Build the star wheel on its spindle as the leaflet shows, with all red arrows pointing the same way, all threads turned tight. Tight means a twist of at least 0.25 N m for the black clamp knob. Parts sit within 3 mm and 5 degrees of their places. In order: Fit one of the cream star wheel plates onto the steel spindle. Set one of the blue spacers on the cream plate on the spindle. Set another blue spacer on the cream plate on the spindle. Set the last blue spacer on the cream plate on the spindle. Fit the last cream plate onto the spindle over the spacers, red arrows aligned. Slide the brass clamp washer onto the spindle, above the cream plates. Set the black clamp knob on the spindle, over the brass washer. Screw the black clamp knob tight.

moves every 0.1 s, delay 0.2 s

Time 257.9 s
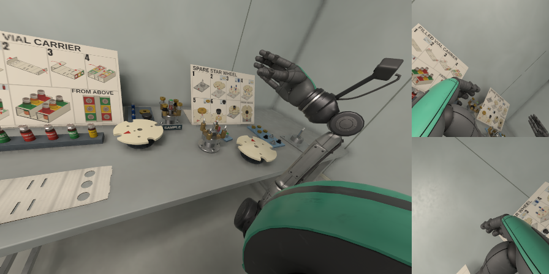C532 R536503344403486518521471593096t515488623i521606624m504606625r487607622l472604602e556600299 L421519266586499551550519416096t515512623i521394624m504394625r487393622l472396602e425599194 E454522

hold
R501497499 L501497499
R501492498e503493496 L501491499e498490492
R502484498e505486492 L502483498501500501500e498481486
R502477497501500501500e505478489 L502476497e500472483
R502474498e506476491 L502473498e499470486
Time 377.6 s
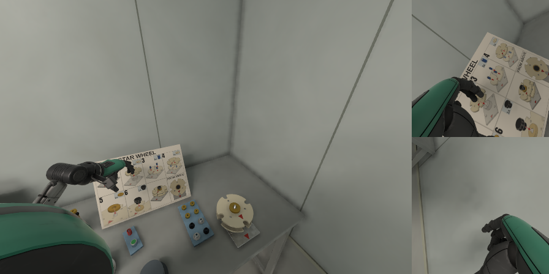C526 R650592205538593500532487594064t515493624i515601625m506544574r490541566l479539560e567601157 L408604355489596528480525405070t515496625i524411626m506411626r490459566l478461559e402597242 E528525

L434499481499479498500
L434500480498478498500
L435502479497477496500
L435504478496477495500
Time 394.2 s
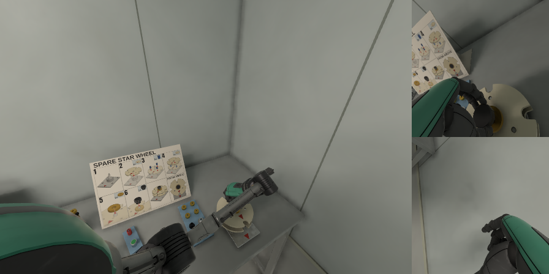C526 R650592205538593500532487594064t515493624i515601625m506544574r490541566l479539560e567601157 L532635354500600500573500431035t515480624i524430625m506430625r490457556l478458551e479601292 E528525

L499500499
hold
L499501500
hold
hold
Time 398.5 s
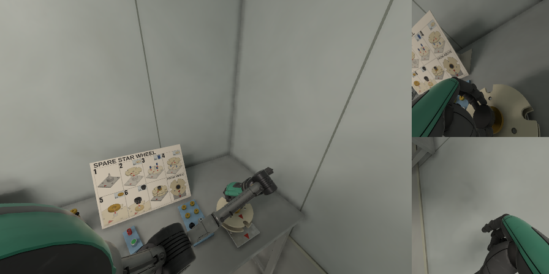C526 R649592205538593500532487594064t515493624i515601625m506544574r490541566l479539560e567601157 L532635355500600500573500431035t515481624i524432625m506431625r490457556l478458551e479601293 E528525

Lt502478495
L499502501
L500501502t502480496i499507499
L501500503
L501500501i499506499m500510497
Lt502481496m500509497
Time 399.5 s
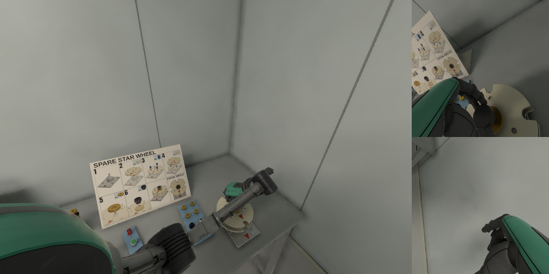C526 R650592205538593500532487594064t515493624i515601625m506544574r490541566l479539560e567601157 L532635354500600500573500431035t515481624i524431625m506431625r490457556l478458551e479601292 E528525

L502500501t502483497i499505499
L501500501t502479496i499507498m499510497
L501500500m499511496
L500501500
Lm500511497
L500502500
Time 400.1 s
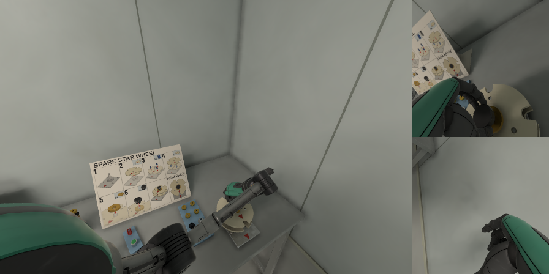C526 R649592205538593500532487594064t515493624i515601625m506544574r490541566l479539560e567601157 L532635354500600500573500431035t515480624i524431625m505430625r490457556l478458551e479601292 E528525

L501501501
L502500501
Lt502481496
L501500500
L500500500t503482496
L500501500
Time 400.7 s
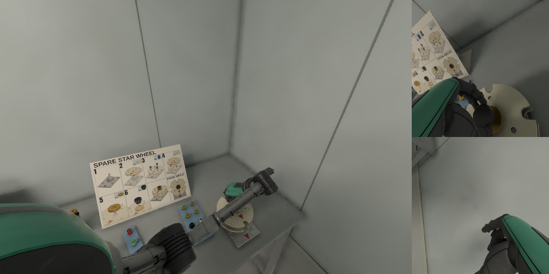C526 R650591205538593500532487594064t515493624i515601625m506544574r490541566l479539560e567601157 L532635354500600500573500431035t514480624i524431625m506430625r490457556l478458551e479601292 E528525

L500502500
hold
L501502500
L502500500
L501500500
hold
L500501499
hold
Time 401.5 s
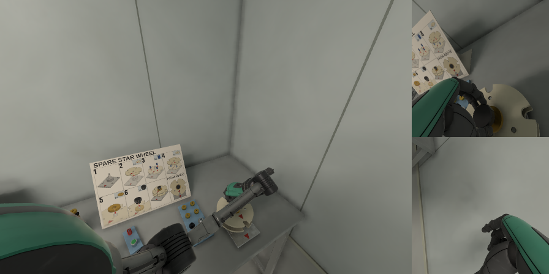C526 R650591205538593500532487594064t515493624i515601625m506544574r490541566l479539560e567601157 L532635354500600500573500431035t515480624i524431625m506430625r490457556l478458551e479601292 E528525

L500502500
L501501499
L501500498
hold
L500500499
L500501500
hold
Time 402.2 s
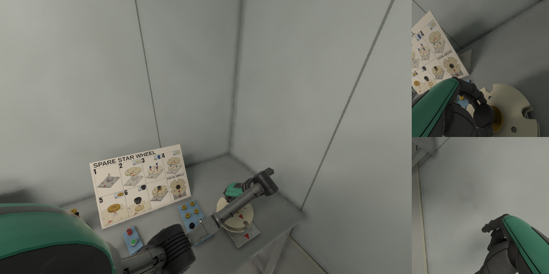C526 R650591205538593500532487594064t515493624i515601625m506544574r490541566l479539560e567601156 L532635354500600500573500431035t515480624i525430625m506430625r490457556l478458551e479601292 E528525

L500502499
L500501498
L500500499t501481496m500512496
L500500500
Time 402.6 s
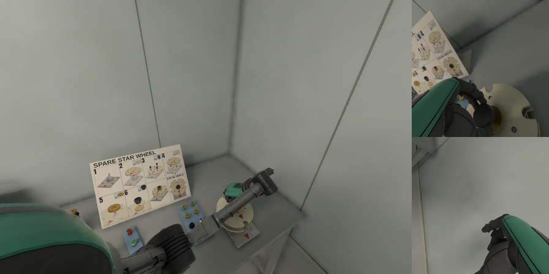C526 R650592205538593500532487594064t515493624i515601625m506544574r490541566l479539560e567601157 L532635354500600501573500431035t516480624i525430625m506430625r490457556l478458551e479601292 E528525

hold
L500501500
hold
hold
L499500498
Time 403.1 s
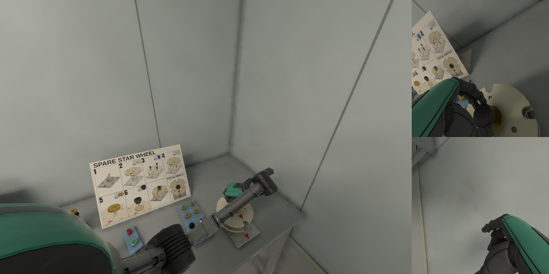C526 R650592205538593500532487594064t515493624i515601625m506544574r490541566l479539560e567601157 L532635354500600500573500431035t516480624i525430625m506430625r490457556l478458551e479601292 E528525

L499499498
L499499498
L498498498
L498498499
L499499500
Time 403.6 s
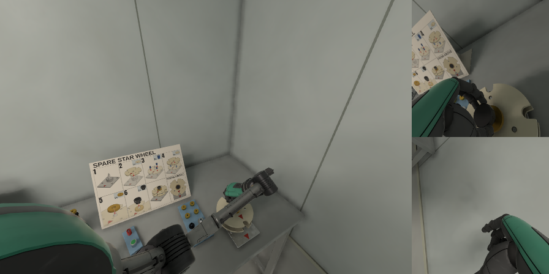C526 R649592205538593500532487594064t515493624i515601625m506544574r490541566l479539560e566601156 L531635354500600500573500431035t516480624i525430625m506430625r490457556l478458551e478601291 E528525

L499500500t498481496m500511496
L499501500
hold
L499502500
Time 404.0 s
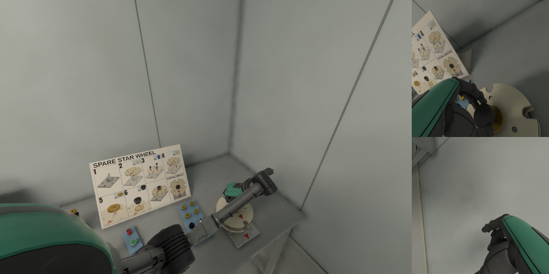C526 R649592205538593500532487594064t515493624i515601625m506544574r490541566l479539560e566601157 L531635354500600500573500431035t516480624i525430625m506430625r490457556l478458551e478601292 E528525

L498502499
L497500499
hold
L499500500
L499501501
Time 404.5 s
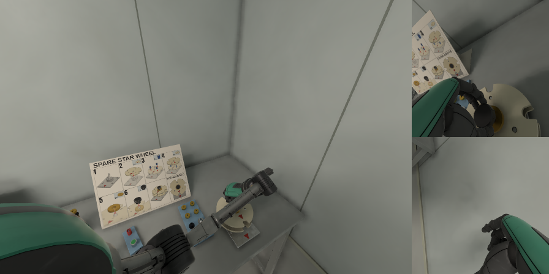C526 R649592205538593500532487594064t515493624i515601625m506544574r490541566l479539560e566601157 L531635354500600500573500431035t516481624i525431625m506431625r490457556l478458551e478601291 E528525

hold
hold
L498501500
L497500501
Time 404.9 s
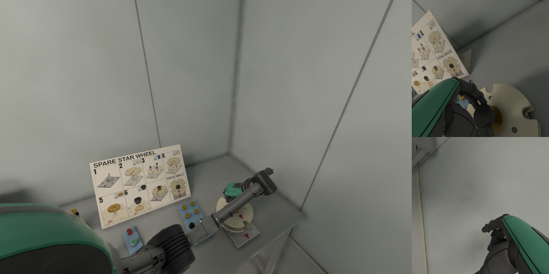C526 R649592205538593500532487594064t515493624i515601625m506544574r490541566l479539560e566601157 L531635354500600500573500431035t516481624i525431625m506431625r490457556l478458551e478601292 E528525

L498500501
L499500501
hold
L499501501
L499502501
hold
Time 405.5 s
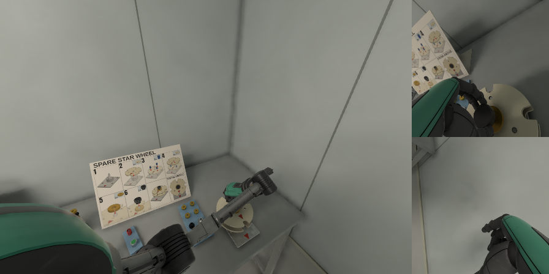C526 R649592205538593500532487594064t515493624i515601625m506544574r490541566l479539560e566601157 L531635354500600500573500431035t516481624i524431625m506431625r490457556l478458551e478601292 E528525

hold
L498501500500508500500
L498501500500518500500
L498501501500533500500
L498501501500545501500
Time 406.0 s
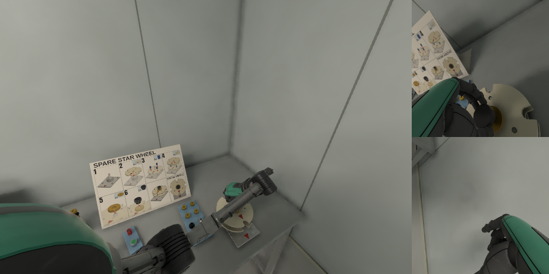C526 R649592205538593500532487594064t515493624i515601625m506544574r490541566l479539560e566601157 L531635354501600500568500427035t516481624i524431625m506431625r490457556l478458551e475603292 E528525

L499501500501553500500e447509505
L499501500501555500500
L498501500501555500500t498481496m500510497
L498501500501555500500
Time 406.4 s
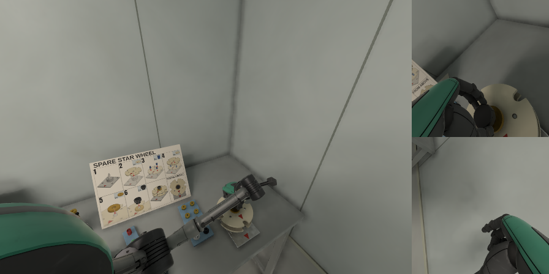C526 R649592205537593500532487594064t515493624i515601625m506544574r490541566l479539560e566601157 L532635354500600500514500401035t516481624i524431625m506431625r490457556l478458551e457606294 E528525

L498501499500555500500
L498501499500554500500e464480518
L498501499500554500500
L498501499500555500500
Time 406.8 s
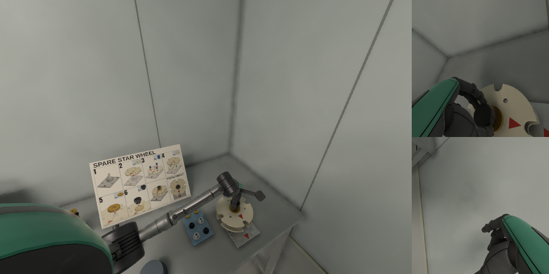C526 R649592205538593500532487594064t515493624i515601625m506544574r490541566l479539560e566601157 L532636354500600500443499418035t516480624i525430625m507430625r490457556l478458551e441601299 E528525

L498502500500555499500
L497502500500554499500
L497501500500554500500
L497501500500555500500
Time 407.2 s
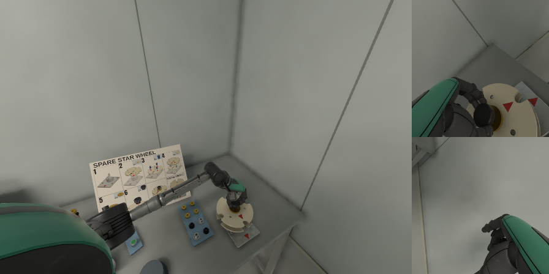C526 R649592205538593500532487594064t515493624i515601625m506544574r490541566l479539560e566601157 L532636354500600500402500478035t515479624i525430625m507429626r490457556l478458551e439593307 E528525

L498502500500555500500
L498502500500555500500
L498502500500555501500
L498502500500551501500
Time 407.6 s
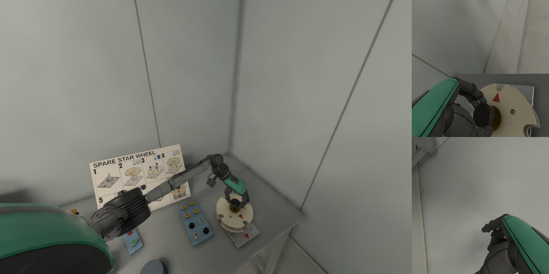C526 R649592205538593500532487594064t515493624i515601625m506544574r490541566l479539560e566601157 L531636354500600500413500550035t514479624i525430625m507429626r490457556l478458551e454585314 E528525

L498501500499534501500
hold
L498501500500503500500t502483496m499513496
hold
